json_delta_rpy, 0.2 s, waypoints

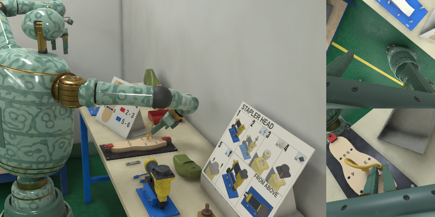R 500 -213 65, -39 61 -69, 84 54 0, 11. L 404 427 332, 0 0 -100, 0 -100 0, 110. Base. Camera -712 -1640 861, 62 70 -35, 75 -66 1

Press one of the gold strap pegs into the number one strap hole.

{"right": {"position": {"x": 0.3, "y": -0.7, "z": -5.1}, "rotation": {"roll": 0.6, "pitch": 0.3, "yaw": -0.1}, "grip": 0.00}, "base": {"forward": 0.0, "left": -0.1, "turn_left": 0.0}}
